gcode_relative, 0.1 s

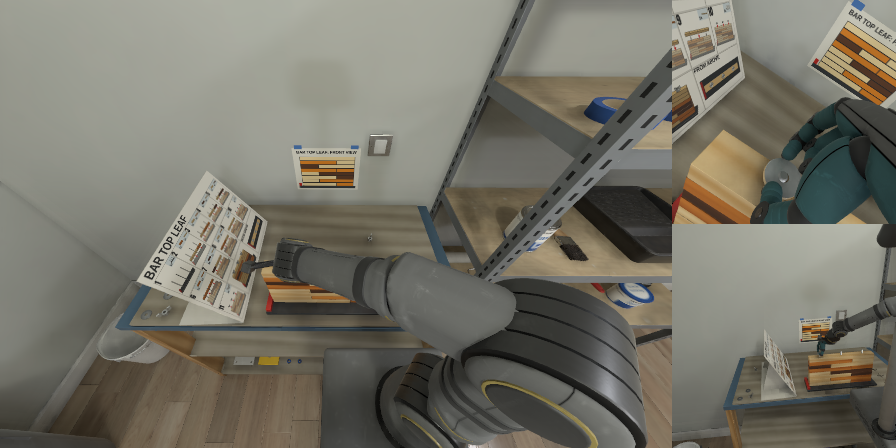R 343 298 218, 1 29 -96, 100 0 1, 13, tips 14 20 91, 14 56 92, 5 37 57. Base. Head 0 47. Camera 19 159 713, 68 0 -73, 0 -100 0

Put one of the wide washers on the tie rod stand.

G91 G1 X-0.1 Y0.0 Z-2.6 A0.0 B0.0 C0.0 S9.5
